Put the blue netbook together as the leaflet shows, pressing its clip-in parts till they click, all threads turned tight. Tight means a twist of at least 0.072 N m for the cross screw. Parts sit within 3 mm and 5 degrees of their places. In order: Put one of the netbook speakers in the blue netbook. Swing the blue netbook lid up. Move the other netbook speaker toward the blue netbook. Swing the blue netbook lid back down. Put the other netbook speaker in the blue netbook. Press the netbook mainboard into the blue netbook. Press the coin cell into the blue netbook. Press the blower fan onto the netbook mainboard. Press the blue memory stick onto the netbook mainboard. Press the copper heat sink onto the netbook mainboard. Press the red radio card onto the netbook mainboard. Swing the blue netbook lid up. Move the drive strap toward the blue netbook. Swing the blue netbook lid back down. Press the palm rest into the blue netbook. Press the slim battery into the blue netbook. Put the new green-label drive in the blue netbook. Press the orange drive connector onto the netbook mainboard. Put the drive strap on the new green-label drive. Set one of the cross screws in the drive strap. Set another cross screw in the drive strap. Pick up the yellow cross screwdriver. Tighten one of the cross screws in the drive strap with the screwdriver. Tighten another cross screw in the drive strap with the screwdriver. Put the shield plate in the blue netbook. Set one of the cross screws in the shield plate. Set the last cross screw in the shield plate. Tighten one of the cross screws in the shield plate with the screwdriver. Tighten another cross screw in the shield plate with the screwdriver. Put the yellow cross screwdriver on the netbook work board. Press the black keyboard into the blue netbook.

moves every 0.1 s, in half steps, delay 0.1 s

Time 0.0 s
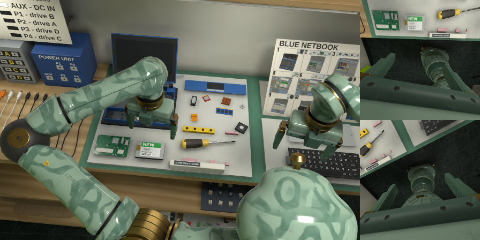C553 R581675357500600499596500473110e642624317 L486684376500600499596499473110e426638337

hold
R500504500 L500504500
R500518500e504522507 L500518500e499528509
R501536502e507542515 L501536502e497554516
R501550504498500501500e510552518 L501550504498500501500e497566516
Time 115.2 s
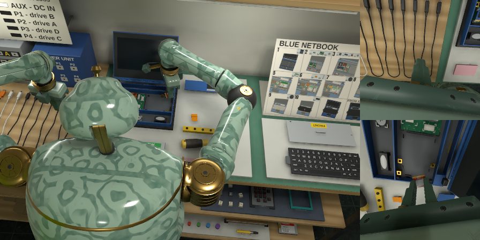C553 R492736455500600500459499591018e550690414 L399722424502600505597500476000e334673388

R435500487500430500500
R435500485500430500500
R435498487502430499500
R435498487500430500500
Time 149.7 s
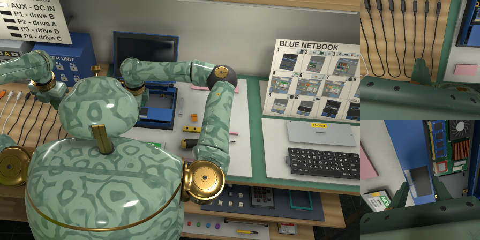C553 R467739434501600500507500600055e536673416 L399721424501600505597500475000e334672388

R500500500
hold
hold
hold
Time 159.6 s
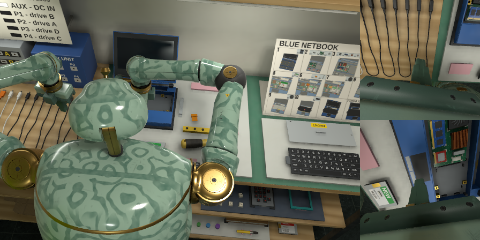C553 R477735432500600500507500600000e547670413 L410721422501600505597500475000e345672386

B496474500
B498488500
hold
hold
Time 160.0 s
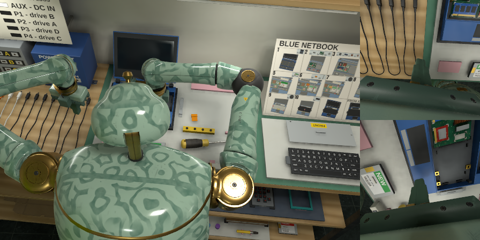C553 R484735430499600500507500600000e554670412 L416721420501600505597500475000e351672385

hold
hold
hold
hold
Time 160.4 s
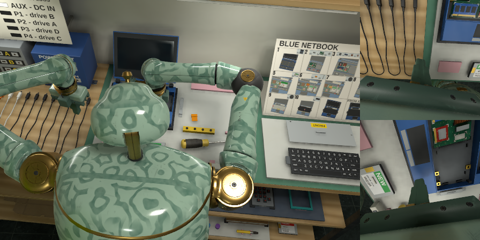C553 R484735430500600500507500600000e554670412 L417721420501600505597500475000e352672385

hold
R502498499 L503500497500502500536
R511494496500506500500 L517500493500506500500
R527488492500516500500 L536502487500514500500
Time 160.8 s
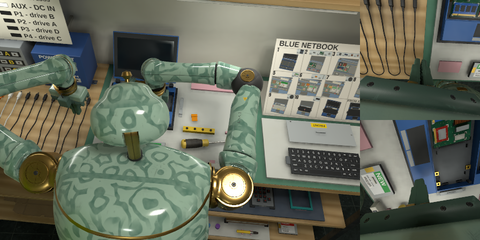C553 R484735431500600500507500600000e554670412 L417721420501600505597500474019e352672385

R560482483501536502500 L568506475500526500500
R588478475503552501500 L596510464498536501500
R608476471503564501500 L614512456499542503500
R616478468501570502500 L618514455498544501500
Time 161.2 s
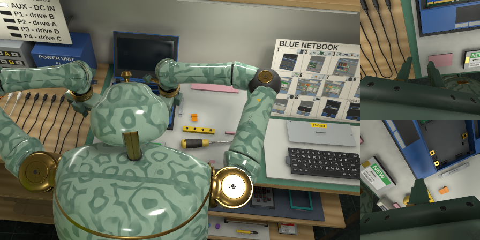C553 R498731427499600502535499593000e565665407 L432723414501600504589501455036e359668394

R620478467501572502500 L620514454497546499500
R620478467501572502500 L620512454497546499500
R620476467501570502500 L620512454500546500500
R620476467501570502500 L619514452500546500500
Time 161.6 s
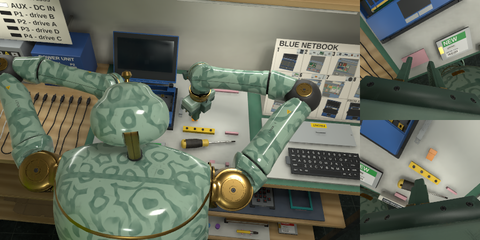C553 R523726420498600504578499563000e587660391 L457726405501600503570502428036e382663411

R616478468501570502500 L619514452497546499500
R608480471500564500500 L618512455497546499500e633518530
R581486477498548501500 L618512455499546498500e636528519
R552490484499532498500 L618514455500546500500
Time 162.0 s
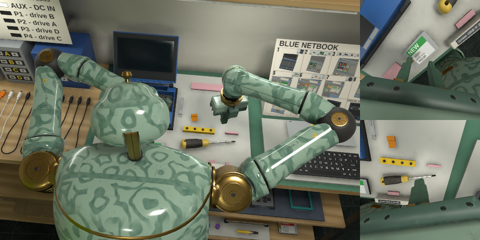C553 R548722414498600506598501518000e606663366 L485729394500600502538501408036e418665421

R527496492499516498500 L618514455498546501500
R510498497499506498500 L618514455497546499500
L612514457499544498500e614536475
L599514463499540498500e598538472
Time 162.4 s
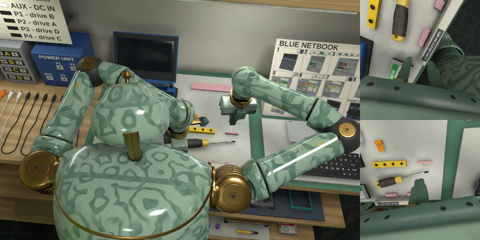C553 R551721413499600505599500510000e607664363 L507732386499600500510500401036e439669419

L571512474499528498500e570534476
L543510484501516497500
L519506494501508497500
hold
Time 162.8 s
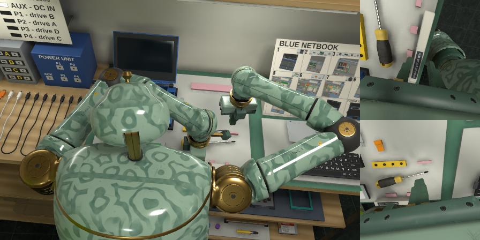C553 R551721413499600505599500510000e607664364 L520735381500600500492500400036e454676414

L500500500500500500500
hold
hold
L494504502
L489510504
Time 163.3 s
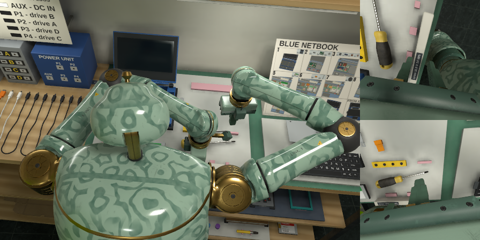C553 R551721413499600505599500510000e607664364 L520735381500600500491500400036e455676413

L483518505500498500500
L481524506
L487524504
L492520500
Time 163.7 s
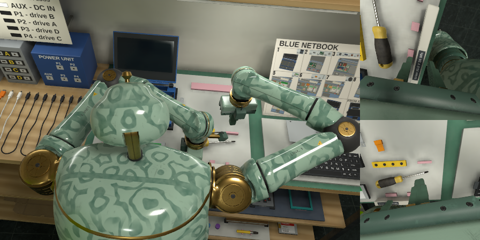C553 R551721413499600505599500510000e607664364 L517739382500600500492500400036e453678415

L497514499
L497508499
L500504500
L500500500
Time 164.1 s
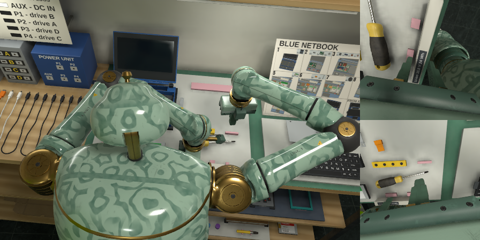C553 R551721413499600505599500510000e607664364 L516742382500600500492500400036e452680416

hold
hold
L500500500501500497464
hold
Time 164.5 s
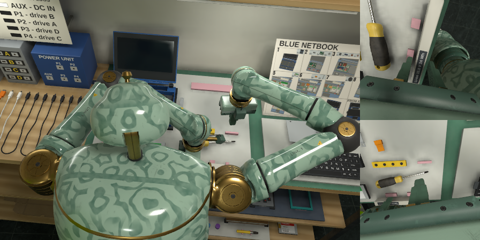C553 R551721413499600505599500510000e607664364 L516742383500600500492500400036e452681416

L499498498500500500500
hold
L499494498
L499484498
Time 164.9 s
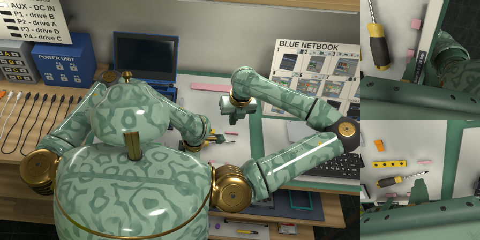C553 R551722413499600505599500510000e607664364 L516742383500600500492500400022e452680416

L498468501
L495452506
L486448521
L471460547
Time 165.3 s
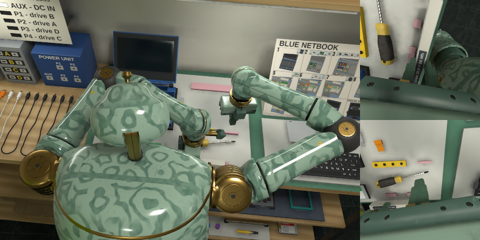C553 R551721413499600505599500510000e607664364 L515735384500600500492500400023e451676416

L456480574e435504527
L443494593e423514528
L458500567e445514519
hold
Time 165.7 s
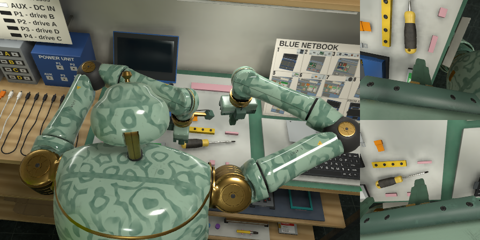C553 R551721413499600505599500510000e607664364 L506731400501600500492500400000e438675420

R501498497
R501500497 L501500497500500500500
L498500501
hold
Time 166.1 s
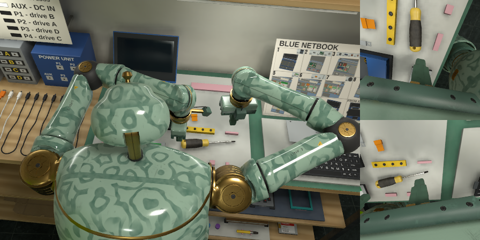C553 R551722413499600505599500510000e607664364 L505731401501600499492500400000e435676421

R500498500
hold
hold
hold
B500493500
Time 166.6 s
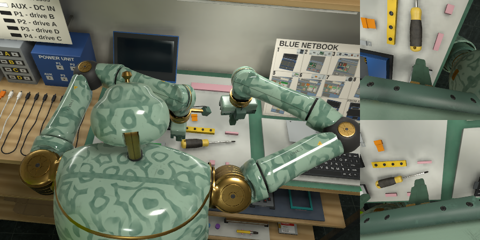C553 R551722413499600505599500510000e607664364 L505731401501600499492500400000e435676421

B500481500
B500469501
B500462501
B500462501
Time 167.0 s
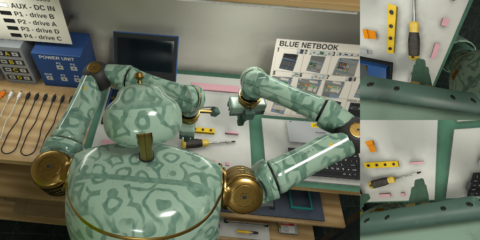C553 R560722412499600505599500510000e614664363 L514731400501600500492500400000e442676421

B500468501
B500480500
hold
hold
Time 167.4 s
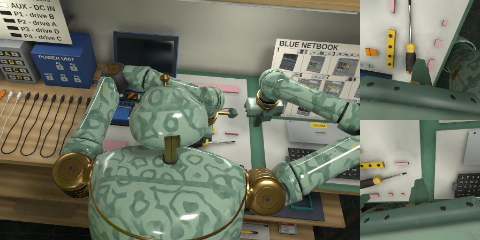C553 R572722412499600505599500510000e627664363 L526731399500600500492500400000e455676420

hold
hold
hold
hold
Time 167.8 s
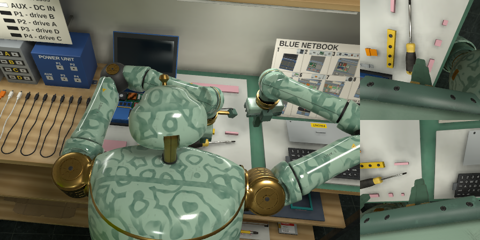C553 R571722412499600505599500510000e628664362 L526731399501600500492500400000e455676420

hold
L509502510500492500529
L524504524500482500500
L540510542501470502500
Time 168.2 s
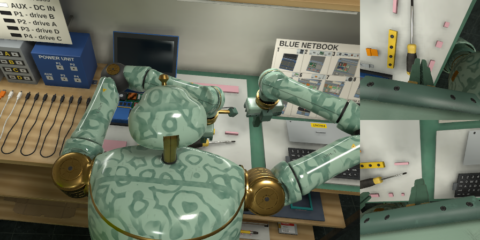C553 R571721411499600505599500510000e628664362 L527731401501600499496499400019e456676420

L550514552501462502500
L543512545500466500500
L528508529502476499500
L512504513
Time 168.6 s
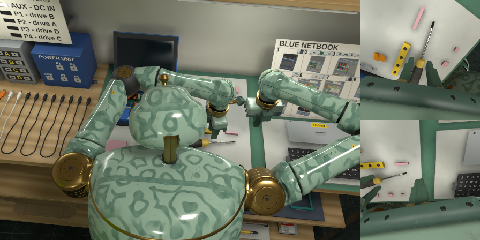C553 R571722412499600505599500510000e627664363 L536734410499600499520499402029e463677418

hold
hold
hold
L494498500500496500500
L484496501500494500500
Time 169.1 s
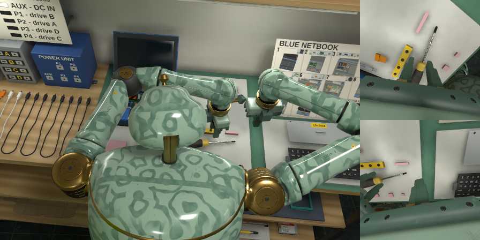C553 R571722412499600505599500510000e627664362 L537734411500600500522500403029e465677417

L467494502499490498500
L449492503499484498500
L432490504502480499500
L420490506502476499500
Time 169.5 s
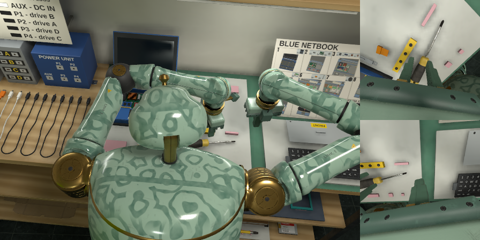C553 R571722412499600505599500510000e628664362 L531733412501600500530500405029e458675419

L413488508500472500500
L408488508500472500500e407484504
L408488508500472500500e410488499
L408488508500472500500
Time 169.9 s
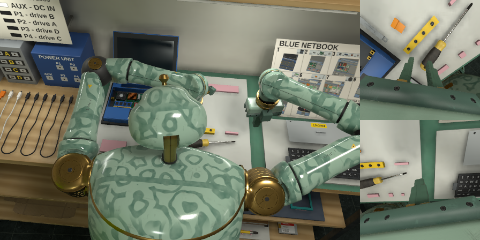C553 R571722412499600505599500510000e628664362 L510731414502600502550501413029e435670420

L408488508500470500500
L408488508500470500500
L408488508500472500500
L406488508500472500500
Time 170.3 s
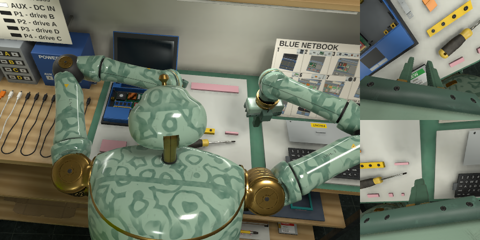C553 R571722412499600505599500510000e628664362 L494729416502600503565501424029e420668418

L408488506500472500500
L408486506500472500500
L406488508500470500500
L406488508501470502500
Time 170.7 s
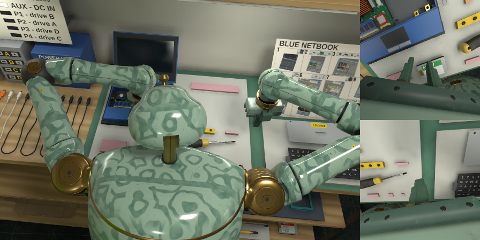C553 R571722412499600505599500510000e628664362 L474726417503600503579500439029e401666409

L406488508501472502500
L408486508500472500500
L410488507500472500500
L412490506501474502500
